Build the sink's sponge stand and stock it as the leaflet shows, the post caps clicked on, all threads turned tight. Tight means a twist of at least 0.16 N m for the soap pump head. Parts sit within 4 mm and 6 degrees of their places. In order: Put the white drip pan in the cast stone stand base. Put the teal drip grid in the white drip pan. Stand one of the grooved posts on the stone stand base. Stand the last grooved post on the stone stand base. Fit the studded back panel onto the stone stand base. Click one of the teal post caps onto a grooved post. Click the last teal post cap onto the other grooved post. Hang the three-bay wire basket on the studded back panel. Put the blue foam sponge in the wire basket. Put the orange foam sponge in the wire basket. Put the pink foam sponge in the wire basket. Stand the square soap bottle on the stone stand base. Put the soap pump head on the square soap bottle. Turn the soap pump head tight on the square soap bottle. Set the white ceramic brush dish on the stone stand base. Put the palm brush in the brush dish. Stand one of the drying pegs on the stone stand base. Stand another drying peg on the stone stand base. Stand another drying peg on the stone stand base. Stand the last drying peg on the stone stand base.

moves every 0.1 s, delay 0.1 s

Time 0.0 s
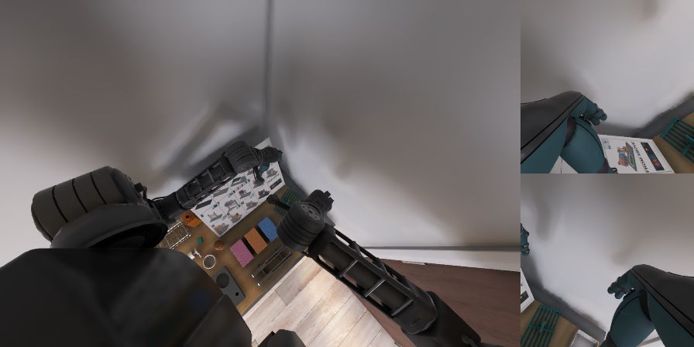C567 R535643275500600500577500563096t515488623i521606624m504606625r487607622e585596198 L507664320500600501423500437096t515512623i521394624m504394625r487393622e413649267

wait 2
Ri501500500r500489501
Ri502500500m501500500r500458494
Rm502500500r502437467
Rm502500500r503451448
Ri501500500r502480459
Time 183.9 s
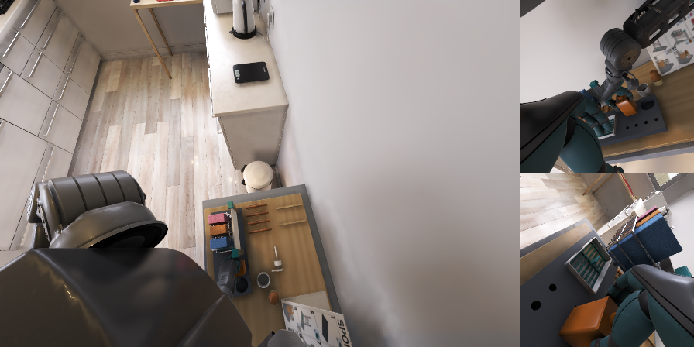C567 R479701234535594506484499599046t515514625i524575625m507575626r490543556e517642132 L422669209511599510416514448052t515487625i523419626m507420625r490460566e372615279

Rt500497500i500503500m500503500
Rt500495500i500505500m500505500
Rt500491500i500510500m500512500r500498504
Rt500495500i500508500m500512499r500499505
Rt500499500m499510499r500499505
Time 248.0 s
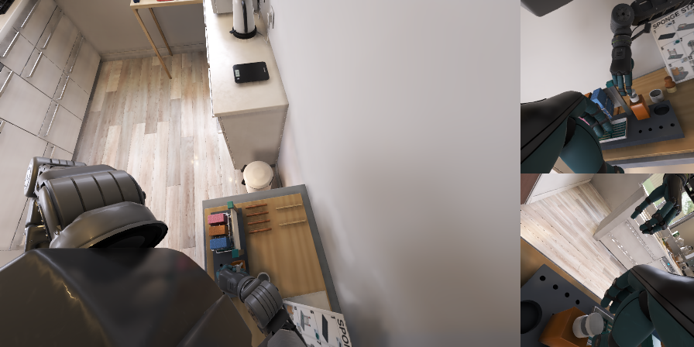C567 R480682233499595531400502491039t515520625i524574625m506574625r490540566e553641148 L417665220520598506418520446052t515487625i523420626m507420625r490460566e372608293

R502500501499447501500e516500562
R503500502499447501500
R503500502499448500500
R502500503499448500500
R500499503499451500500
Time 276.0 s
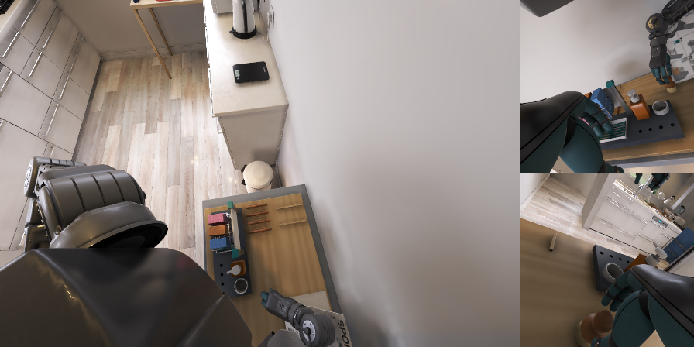C567 R517707206500600500406500534046t515516624i524577625m506577625r490540567e542628117 L417665220520598506418520446052t515487625i523419626m507420625r490460566e372608292

hold
Rt500505500i500495500m500496500
hold
Rt500505500i500495500m500496500
Rt500504500i500495500m500496500
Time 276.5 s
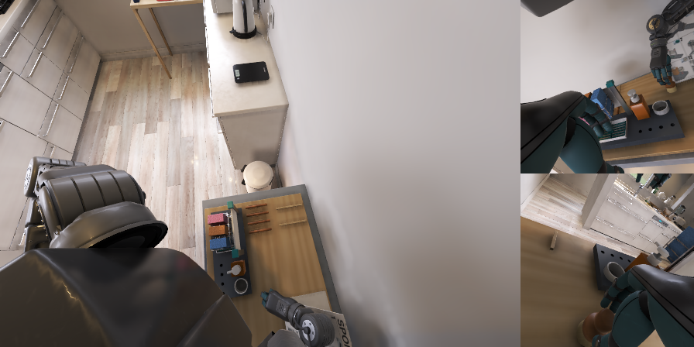C567 R517707206500600500406500534038t515520624i524573625m506574625r490540567e542628118 L417665220520598506418520446052t515487625i523419626m507420625r490460566e372608293

Rt500504500i500495500m500496500
Rt500504500i500495500m500496500
Rt500504500i500495500m500496500
Rt500504500i500495500m500496500
Rt500501500i500499500m500496500
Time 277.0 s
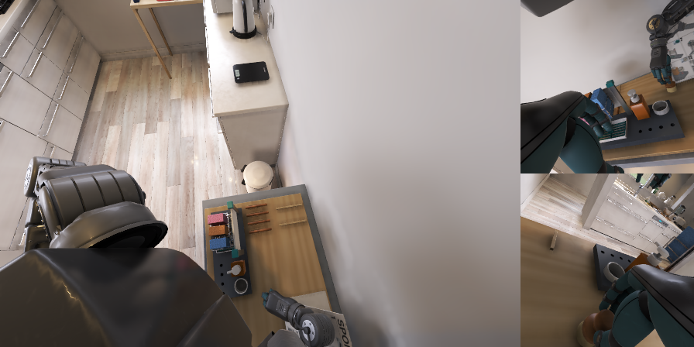C567 R517707206500600500406500534027t515525624i524566626m506568625r490540567e542628118 L417665220520598506418520446052t515487625i523419626m507420625r490460566e372608293

Rt500499500m500496501
Rt501505499i499496499m500499500r500500499
Rt501513497i499493498m500497498r500500497
Rt501515496i499493498
Rt501513497m500496498r500500497
Ri499493498m500495498r500500497
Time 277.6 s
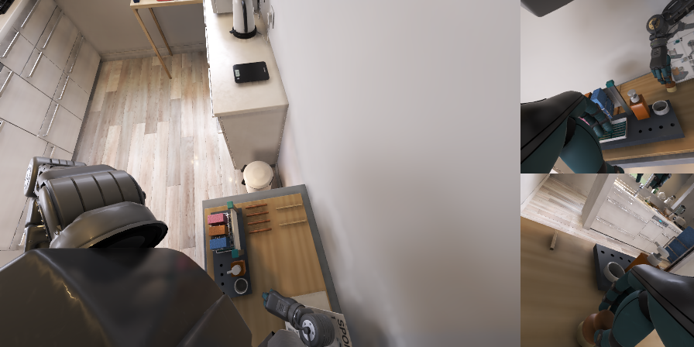C567 R517707206500600500406500534023t515527624i524565625m506566625r490540564e542628118 L417665220520598506418520446052t515487625i523419626m507420625r490460566e372608293

Ri499492498r500500497
Rt502513497r500500497
R500498500m499494498r500500497
R500489500t502514497
R499479501500499501500i499491498r500501497
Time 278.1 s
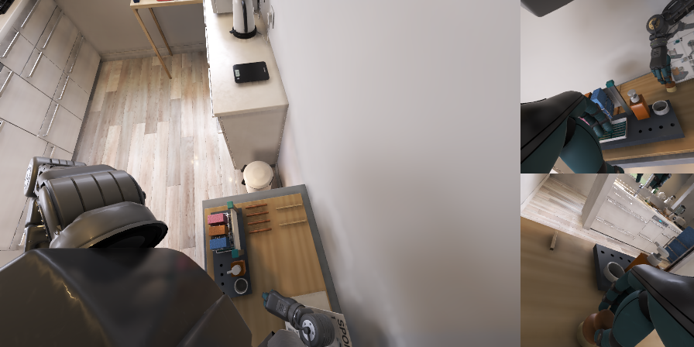C567 R517707206500600500406500534023t515527624i524565625m506566625r490540559e542628118 L417665220520598506418520446052t515487625i523419626m507420625r490460566e372608293

R491476505499495503500t502514496
R481478510498491505500t502515496
R468480515499486507500i498491497r500501499
R459482516500482508500i498490497m500494498r500502499
R454483516501479507500t502515496
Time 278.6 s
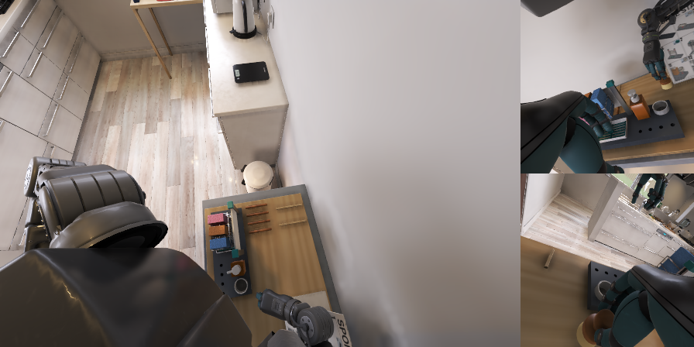C567 R509696209494600498403494522022t515528624i525565626m506565625r490542556e542631122 L417665220520598506418520446052t515487625i523419626m507420625r490460566e372608293

R454484515502479505500t502516496i498490497
R460490512503482503500
R468498509503486502500t502517495
R480508505502491501500
R491513502
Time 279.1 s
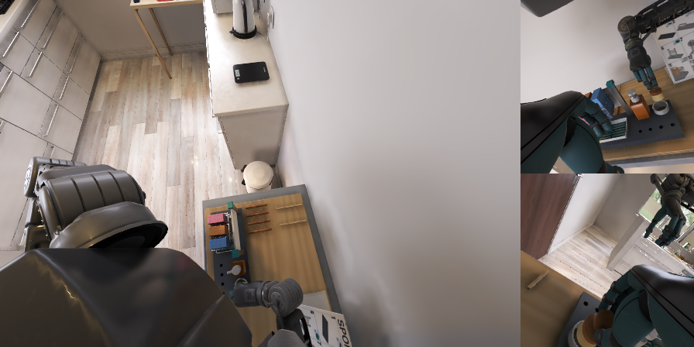C567 R487690216487599498402487488022t515528624i524565626m506565625r490543556e537643137 L417665220520598506418520446052t515487625i523419626m507420625r490460566e372608292

R498511500500499500500
hold
hold
hold
hold
hold
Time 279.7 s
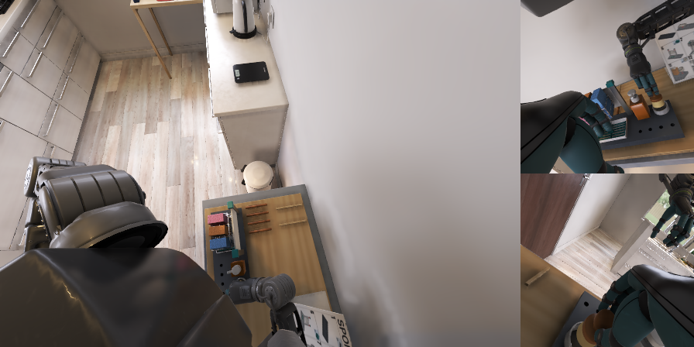C567 R484694217487599498402486484022t515528624i524565626m506565625r490543556e535644139 L417665220520598506418520446052t515487625i523419626m507420625r490460566e372608293

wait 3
R501501500
R500502500499500500500
R500504500
R500504500499499500500
R500504500499499500500
R500505500
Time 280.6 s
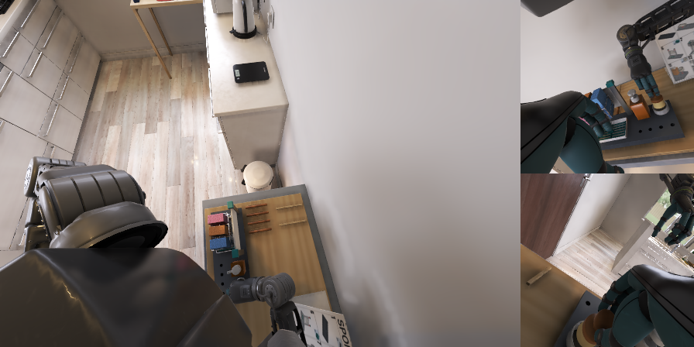C567 R485695217487599497402486484022t515528624i524565626m506565625r490543556e535644140 L417665220520598506418520446052t515487625i523419626m507420625r490460566e372608293

R500505500
R500505500
R499505500500500499500
R497505500500500495500
R496504499501500493500i498489497
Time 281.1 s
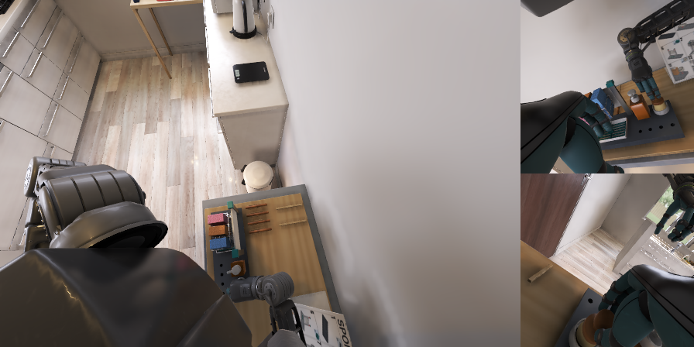C567 R484698217488599497402488484022t515528624i524565626m506565625r490543556e535644140 L417665220520598506418520446052t515487625i523419626m507420625r490460566e372608293

R495504499502500492500
R496504499501500493500
R497504500
R500505501
R500506500
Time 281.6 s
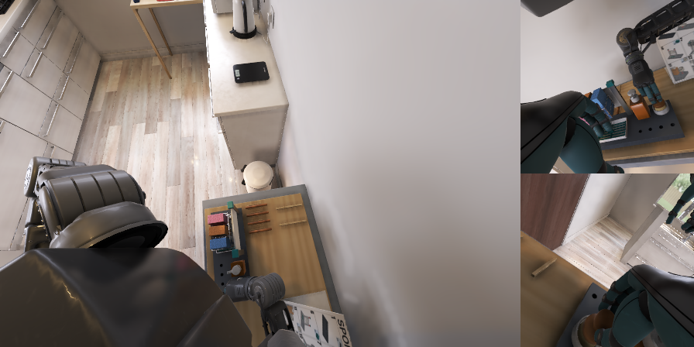C567 R483700216498600498401498484022t515528624i524565626m506565625r490543556e533645140 L417665220520598506418520446052t515487625i523419626m507420625r490460566e372608293

R500506500
R500506500
R500506500
R500506500
hold
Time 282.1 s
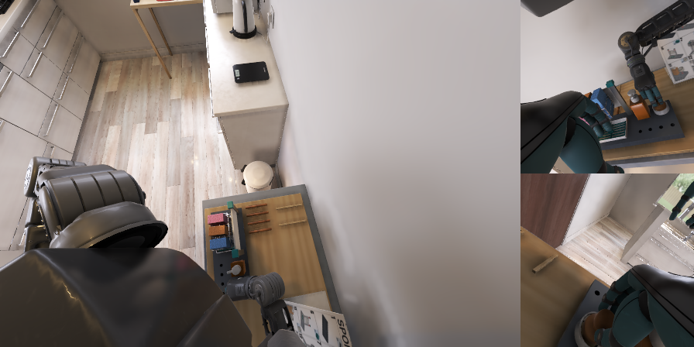C567 R483704216498600498401498484022t515528624i524565626m506565625r490543556e533645141 L417665220520598506418520446052t515487625i523419626m507420625r490460566e372608293

R500500500
hold
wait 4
Rt502514496m501494498
Rt501506498i499495498m500497499
Rt500499500i500501500m500501500
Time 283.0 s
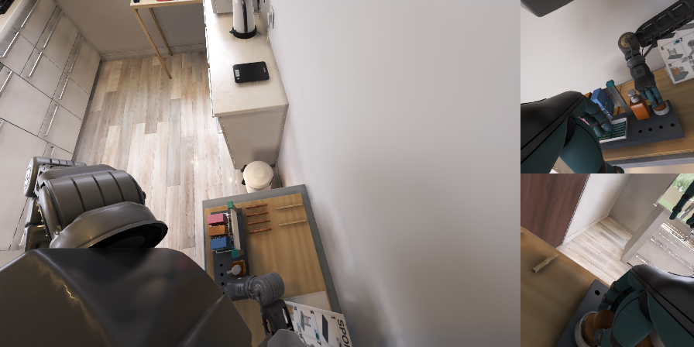C567 R483704217498600498401498484022t515528624i524565626m506565625r490543556e533645141 L417665220520598506418520446052t515487625i523419626m507420625r490460566e372608293

Rt500498500i500503500m499503500
Rt500496500i500505500m500505500
Rt500490500i500512500m500511500r500499503
Rt501492500i500510500m500508500r500499505
Ri499505499m500504500r500499505
Rt500499500r500499505
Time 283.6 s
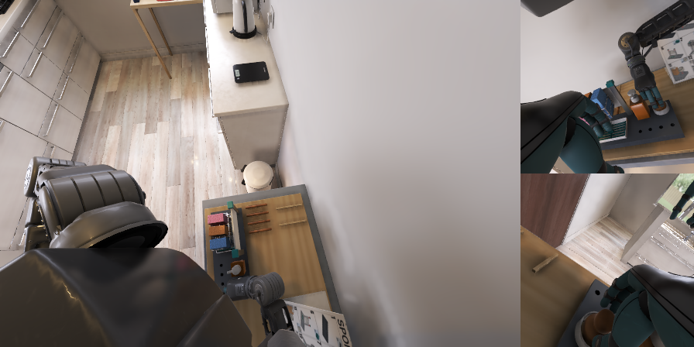C567 R483704217498600498401498484043t515518624i524576626m506576625r490542558e533645141 L417665220520598506418520446052t515487625i523419626m507420625r490460566e372608293

Rr500499505
Rr500499504
hold
Rr500499501
hold
hold
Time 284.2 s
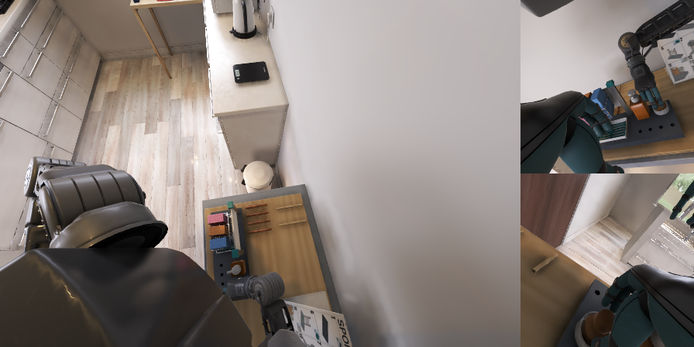C567 R483704217498600498401498484044t515517624i523576625m506576625r490540566e533645141 L417665220520598506418520446052t515487625i523419626m507420625r490460566e372608293

R500486500
R500472500500501501500
R498464504499504503500
R495461509497508505500
R491458518494514509500
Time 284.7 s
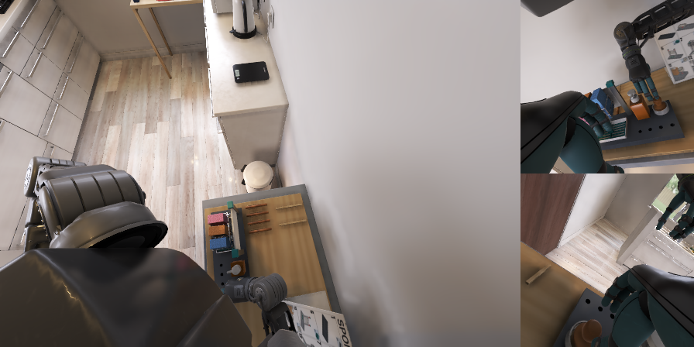C567 R483694217496600498401496486044t515517624i523576625m506576625r490540566e533645140 L417665220520598506418520446052t515487625i523419626m507420625r490460566e372608293

R488457525491518513500
R491459530489520513500
R499462533488521511500
R513469534488524508500
R526477535487527504500e487506519
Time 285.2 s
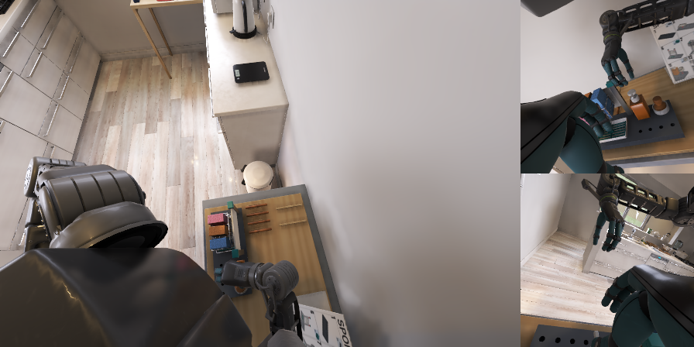C567 R478671231472595485406476524044t515517624i523576625m506576625r490540566e525649148 L417665220520598506418520446052t515487625i523419626m507420625r490460566e372608292

R535486532487528501500e491504516
R538494529488529498500e495502511
R539505522489529494500e497501503
R537516517490529492500
R536524512491529490500
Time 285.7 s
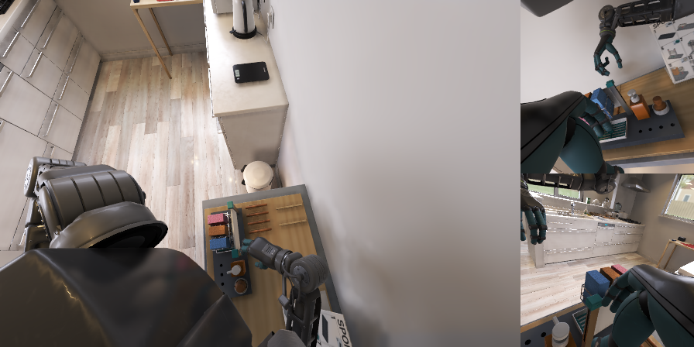C567 R497667246466592481431489572044t515517624i523576625m506576625r490540566e521651155 L417665220520598506418520446052t515487625i523419626m507420625r490460566e372608292

R536527509493528490500
R531525505496523491500
R523520502499516492500
R512511501500509495500
hold
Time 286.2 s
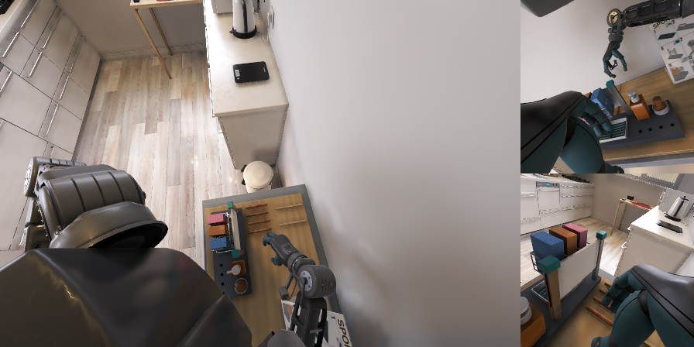C567 R512679250472595486466504594044t515517624i523576625m506576625r490540566e517649150 L417665220520598506418520446052t515487625i523419626m507420625r490460566e372608293

hold
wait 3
Rt500499500i500501501
Rt500493501i498509502m500491497
Rt500483501i495519501m499475480
Rt500476499i494523499m500470460
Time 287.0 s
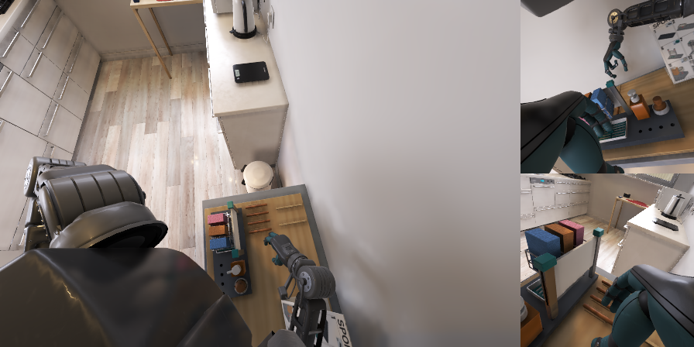C567 R513679250473595486467504594047t515515625i523580626m506574624r490540566e517649149 L417665220520598506418520446052t515487625i523419626m507420625r490460566e372608293

Rt501479498i494519497m501481461
Rm501493476
Rm501499489
Rm500499494
Rt500499500m500500496
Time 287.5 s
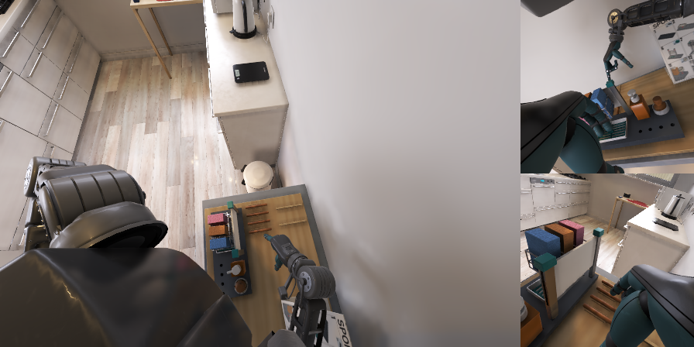C567 R513679250473595486467504594071t515488623i515605624m506543578r490540566e517649149 L417665220520598506418520446052t515487625i523419626m507420625r490460566e372608293

B500500505
B500500518
B500499536
B500499551
B499499560
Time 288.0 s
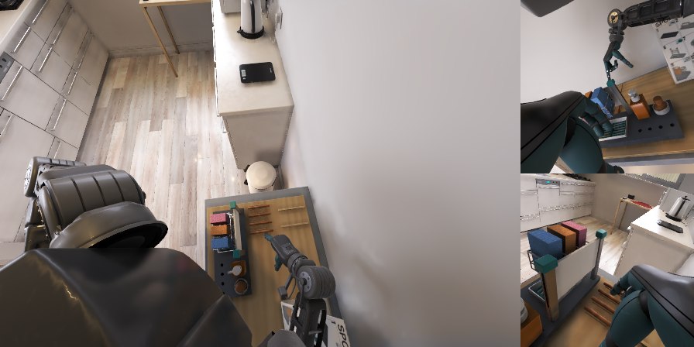C567 R509675246473595486465504594072t515488623i515606624m506543574r490540566e515645145 L414661215520598506419520445052t515487625i523419626m507420625r490460566e367604286

B499499562
B500499556
B500500543
B500500524
hold
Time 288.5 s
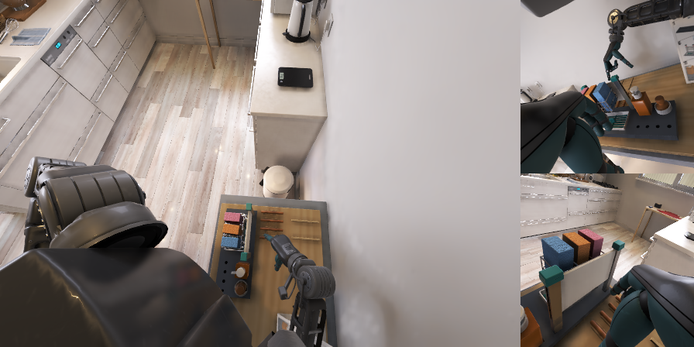C567 R509675243473595486466504594072t515488623i515606624m506543574r490540566e513645142 L413661213520598506418520446052t515487625i523419626m507420625r490460566e367604285

hold
hold
hold
hold
R506513504500505500500t500514502i500489502
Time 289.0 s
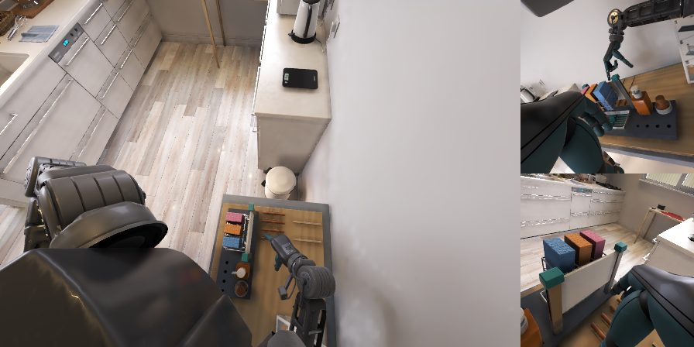C567 R509675243473595486468504595072t515488623i515606624m506543574r490540566e513645142 L413661214520598506418520447052t515487625i523419626m507420625r490460566e369604287

R512527508501510501500
R517539510501514501500t500513501i500487500
R521545511501517502500i500489492e491500500
R522548513501518503500i500489487e503501502
R521546515500518503500t500500497i501489484e506502507
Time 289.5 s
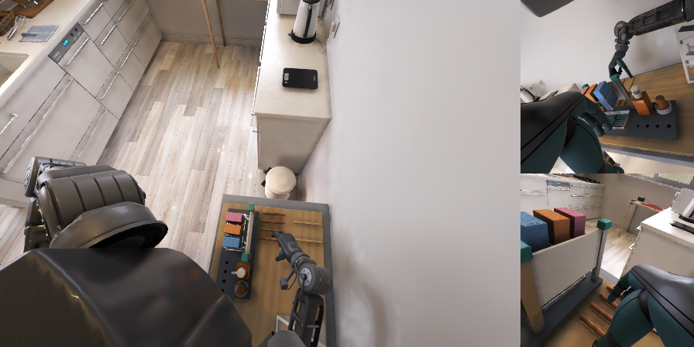C567 R515687246470595491482503598049t515503627i515590625m506543574r490540566e509645142 L413661214520598506418520447052t515487625i523419626m507420625r490460566e369604287

R518538513500515503500t500505493i501490490
R511528510500512503500t500511485i501490495
R507515505t500511484i501491499
R502504502500502500500t501509489i501495500
Rt501509495i501495500
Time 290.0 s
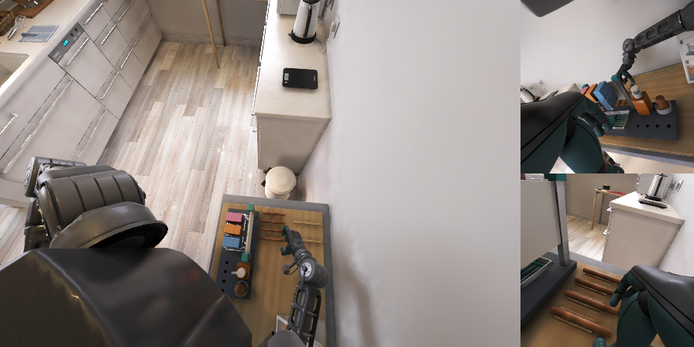C567 R523707253462593500509503600027t516515611i517570608m506543574r490540566e510646146 L413661214520598506418520447052t515487625i523420626m507420625r490460566e369604287

Rt501511499i500495500
R500500500t501510500i500496500
Rt500502500i500499500
Rt500499498i501495498m500500499r500500499
Rt500501500i500499500m500500501r500500501
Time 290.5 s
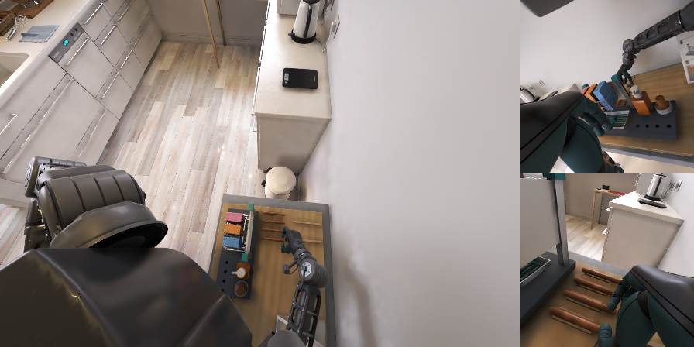C567 R523707253463593501509503600011t517528607i518564608m506543574r490540566e510646146 L413661214520598506418520447052t515487625i523419626m507420625r490460566e369604287

Rt501503500m500500501r500500501
R499503500t500501500
R498514500500501501500t500503498i500496498m500500499r500500499
R497525501499502502500t500501500i500500499m500501500r500500499
R498527501499502501500i500501500
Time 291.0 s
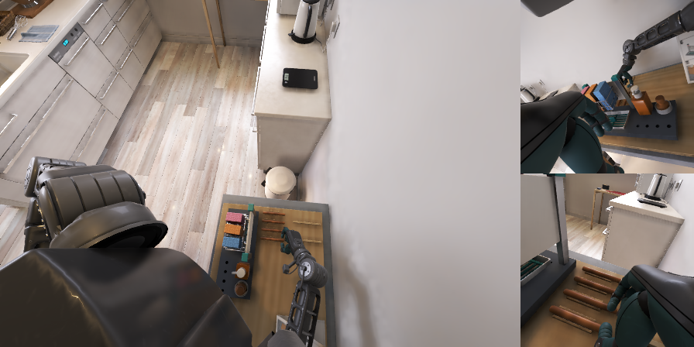C567 R523709253462593501510503599009t517529606i518563608m506543574r490540566e509646147 L413661214520598506418520447052t515487625i523419626m507420625r490460566e369604287

R499522501t500500501m500500501r500500501
R500513499
hold
R500500500
hold
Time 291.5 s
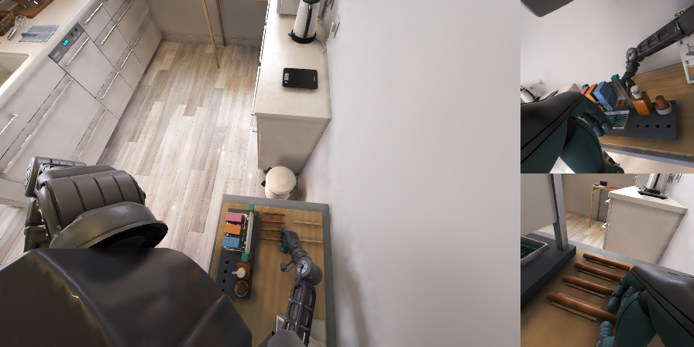C567 R522718253461592501511504599008t517530606i518563607m506543575r490540566e509646149 L413661214520598506418520447052t515487625i523419626m507420625r490460566e369604287

hold
hold
hold
R500501500
hold
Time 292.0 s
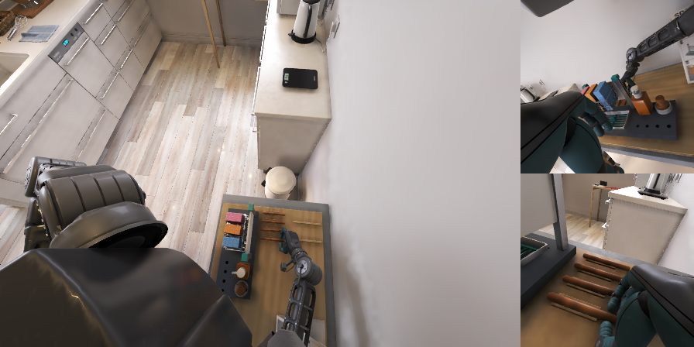C567 R522718253461592501511504599008t517530606i518563607m506543575r490540566e509646149 L413661214520598506418520447052t515487625i523419626m507420625r490460566e369604287

R500502500
hold
Rt500501500i500500501
R500500501t500505500i500496501
hold
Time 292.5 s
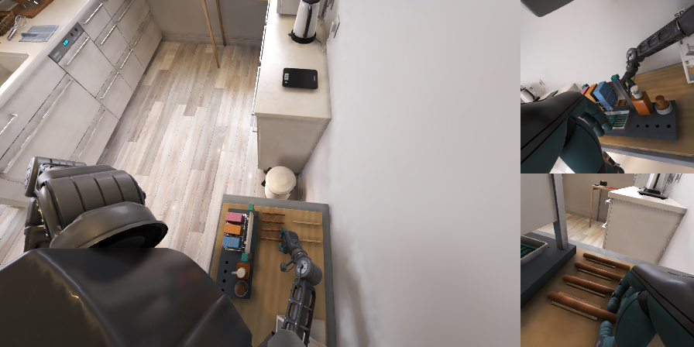C567 R522719253462592501512504599007t517530606i518563607m506543575r490540566e509646149 L413661214520598506418520447052t515487625i523419626m507420625r490460566e369604287

Rt500504500i500495500
Ri501495500
Rt500498499i500499499
R500501500t500500498i500498498m500500499r500500499
R500502499t501503497i501496497m500500497r500500497
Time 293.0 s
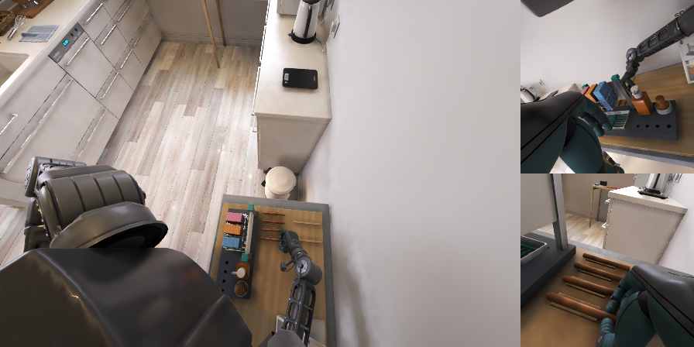C567 R522719254462592501511504599001t517535607i518558609m506543575r490540566e509646149 L413661214520598506418520447052t515487625i523419626m507420625r490460566e369604287

hold
R500502500t500503499i501495498m500500497r500500497
Rm500500497r500500497
Rm500500497r500500497
R500502499m500500497r500500497
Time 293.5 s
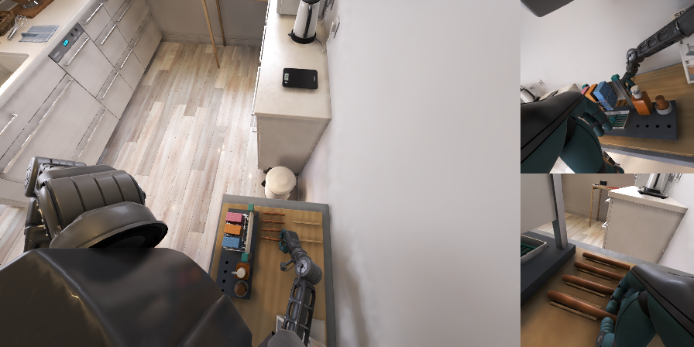C567 R522719254461592501511504599000t518535605i519557607m506543570r490540562e509646150 L413661214520598506418520447052t515487625i523419626m507420625r490460566e369604287

Rt500503499m500500497r500500497
hold
Rm500500497r500501498
hold
R500500500
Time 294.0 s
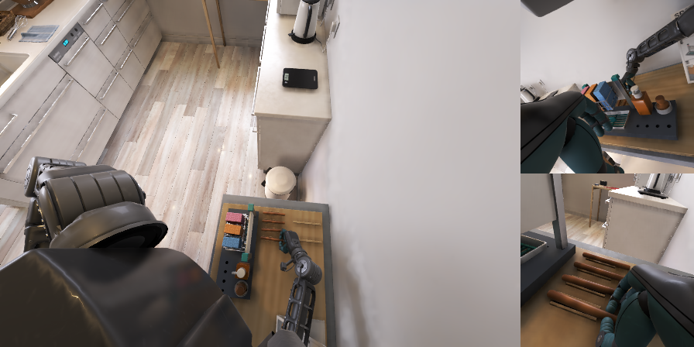C567 R522719254462592501512504599000t518535605i519556607m506543565r490541558e509646150 L413661214520598506418520447052t515487625i523419626m507420625r490460566e369604287

R500490499501500501500m500501498r500501499
R500475498501499502500
R499459495503498504500
R497448493506497506500m500501499r500501499
R494443492509496509500
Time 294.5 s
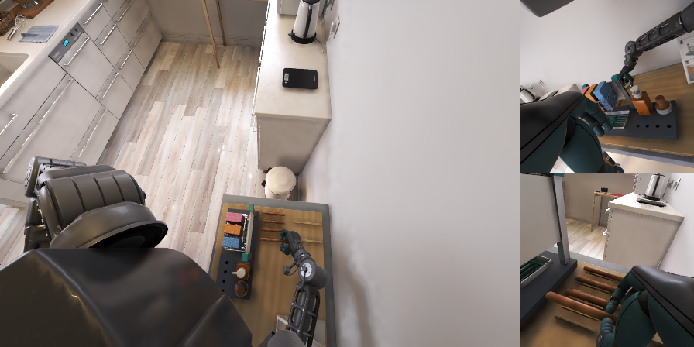C567 R522707252458591503510501600001t518535606i519557607m506544563r490542557e509646146 L413661214520598506418520447052t515487625i523419626m507420625r490460566e369604287

R492442493510495510500e505494480
R487443494512495509500e502494481
R479447496514495508500
R471453497517493507500
R465457497519491505500
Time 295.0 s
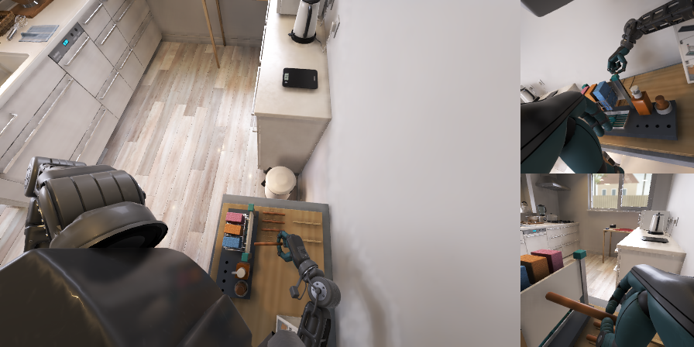C567 R514677250445581517502480598001t518535606i519557607m506545562r490543556e508643136 L413661214520598506418520447052t515487625i523419626m507420625r490460566e369604287

R459462496522489501500
R454466495524487498500
R454472495525487496500
R457478494526487494500
R460485492524489491500
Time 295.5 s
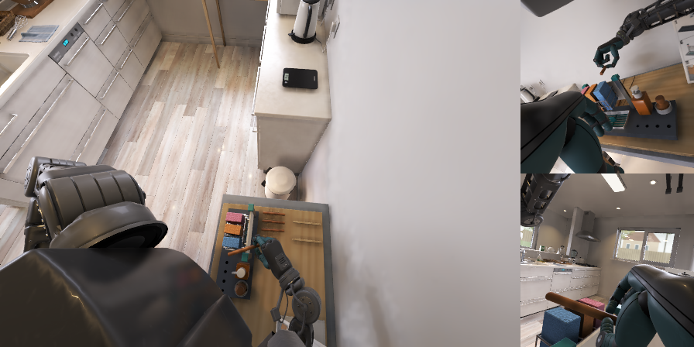C567 R492659248441572537481443580001t518535606i519557607m506545562r490543556e503638127 L413661214520598506418520447052t515487625i523419626m507420625r490460566e369604287

R464492491522491489500
R467500490521493487500
R471506489520494484500
R474510488518496481500
R479514488517497478500e493488485
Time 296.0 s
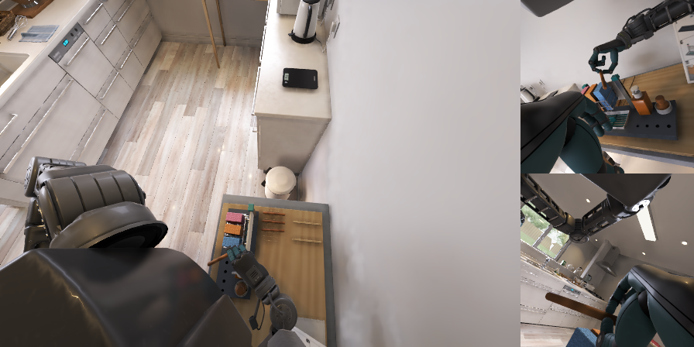C567 R475657244451567556455426549001t518535606i519557607m506545562r490543556e500633120 L413661214520598506418520447052t515487625i523419626m507420625r490460566e369604287

R482518489517497475500e494488486
R485521490517497472500
R487523490515497469500
R488523491514498468500
R488524492513498467500
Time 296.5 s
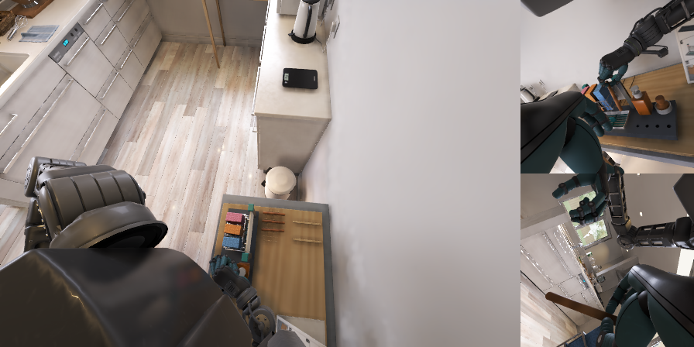C567 R468666239478565573423442528001t518535606i519557607m506545562r490543556e498627113 L413661214520598506418520447052t515487625i523419626m507420625r490460566e369604287

R489524493512497466500
R491525493509496466500
R492527492507496467500
R493528493505497473500
R496528495502498482500
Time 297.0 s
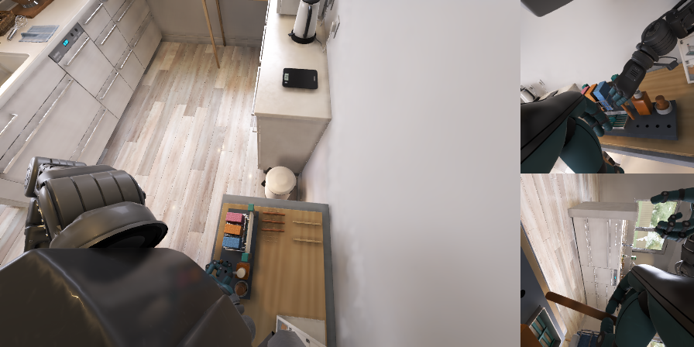C567 R463681235512552585401498515001t518535606i519557607m506545562r490543556e495623109 L413661214520598506418520447052t515487625i523419626m507420625r490460566e369604287

R499520497500499491500
R500509499500500497500
hold
hold
R500500500
R499501500499501502500
